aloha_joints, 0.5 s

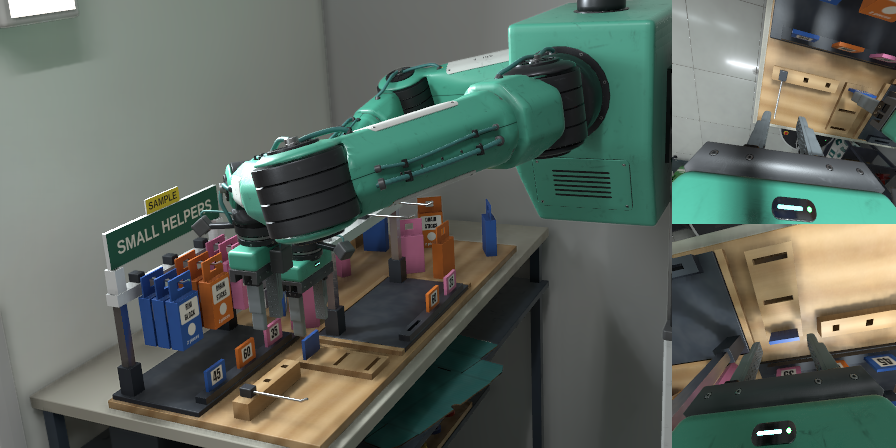R joints 81 -8 -108 75 86 -72 -95, 513 171 93, -1 -1 -100, 0 100 -1, 66. L joints 83 71 -98 120 81 -78 -128, 473 359 184, 0 -1 -100, 4 -100 1, 38. Torso joints 791. Base. Camera -272 1444 724, 47 -83 -29, -88 -47 -8
[1.456, 1.234, -1.713, 2.086, 1.411, -1.367, -2.233, 0.35, 1.413, -0.133, -1.887, 1.308, 1.493, -1.250, -1.662, 0.60, 0.791, 0.000, 0.000, 0.000]

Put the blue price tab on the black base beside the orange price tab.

[1.459, 1.238, -1.712, 2.074, 1.420, -1.367, -2.279, 0.35, 1.418, -0.136, -1.897, 1.300, 1.500, -1.238, -1.669, 0.60, 0.790, 0.000, 0.000, 0.000]
